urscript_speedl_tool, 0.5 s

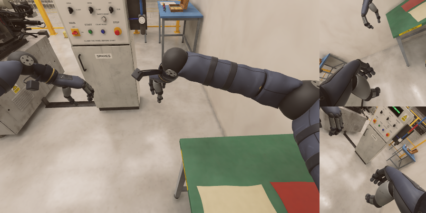R -12 386 450, 0 100 0, -37 0 93, 38, tips 15 20 124, 21 73 125, 4 73 125, -12 74 122, -28 76 109. L -327 424 457, 0 100 0, -89 1 -45, 38, tips 15 -20 124, 21 -74 126, 4 -73 126, -13 -74 122, -27 -76 109. Base. Head 3 45. Camera 617, 0 71 71, 100 0 0

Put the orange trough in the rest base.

speedl(in_tool([0.000, 0.000, 0.000, 0.00, 0.00, 0.00]), a=5) # right
rq_move(154) # right
set_thumb([0.000, 0.000, 0.000]) # right
set_index([0.000, 0.000, 0.000]) # right
set_middle([0.000, 0.000, 0.000]) # right
set_ring([0.000, 0.000, 0.000]) # right
set_little([0.000, 0.000, 0.000]) # right
speedl(in_tool([0.000, -0.003, 0.000, 0.00, 0.00, 0.00]), a=5) # left
rq_move(152) # left
set_thumb([0.000, 0.000, 0.000]) # left
set_index([0.000, 0.000, 0.000]) # left
set_middle([0.000, 0.000, 0.000]) # left
set_ring([0.000, 0.000, 0.000]) # left
set_little([0.000, 0.000, 0.000]) # left
set_base([-0.002, 0.000, -0.221])
set_head([0.00, 0.00])
